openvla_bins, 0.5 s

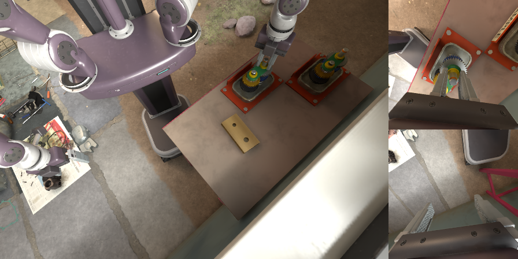R -436 127 621, 8 33 94, 91 -42 7, 94. L 246 -232 610, 8 34 94, 87 44 -23, 27. Base. Camera 1453, -8 -33 -94

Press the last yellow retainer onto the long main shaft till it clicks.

127 128 128 128 128 128 255 128 132 139 128 128 128 1 128 128 128
